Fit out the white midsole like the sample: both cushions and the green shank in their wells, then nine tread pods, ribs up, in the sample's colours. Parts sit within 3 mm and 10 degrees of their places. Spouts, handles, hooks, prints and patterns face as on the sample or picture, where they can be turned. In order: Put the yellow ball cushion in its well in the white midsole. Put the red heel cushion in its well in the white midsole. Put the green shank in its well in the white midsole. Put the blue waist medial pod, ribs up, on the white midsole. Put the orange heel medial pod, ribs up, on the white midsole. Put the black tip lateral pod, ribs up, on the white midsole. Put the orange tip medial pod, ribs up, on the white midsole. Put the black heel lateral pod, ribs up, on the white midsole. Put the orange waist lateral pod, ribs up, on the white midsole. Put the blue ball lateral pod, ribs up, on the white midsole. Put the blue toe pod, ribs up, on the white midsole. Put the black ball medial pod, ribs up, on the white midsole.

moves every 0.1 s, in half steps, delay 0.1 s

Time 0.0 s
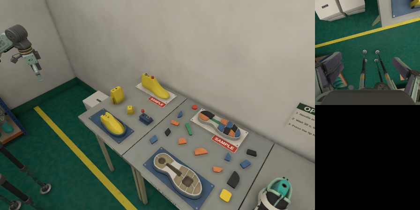C544 R324654477500600500555500417120e247636493

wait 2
B501498500
B503495501
B504492502
B505489502
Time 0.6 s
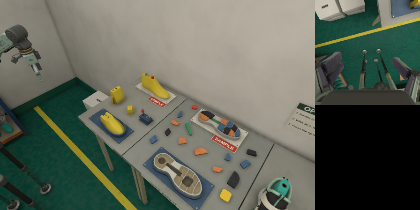C544 R325654476500600500556500417120e248636493

B506487502
B508485503
B509483504
B510480504
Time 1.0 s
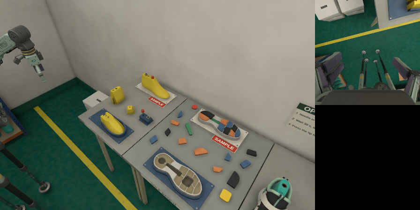C544 R331654473500600500556500417120e253636489

B511478504
B512476504
B513474505
B514472505
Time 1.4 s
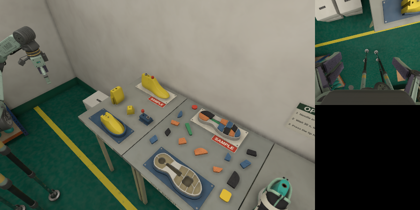C544 R339654470500600500557500418120e260636485

B516470506
B517468506
B518466507
B518464507
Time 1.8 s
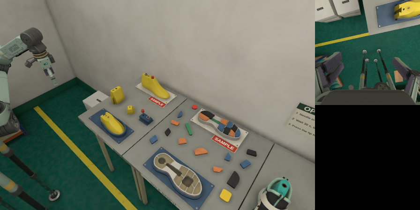C544 R350654464500600500559500419120e271636479

B519462507
B519462507
B520460508
B521459508
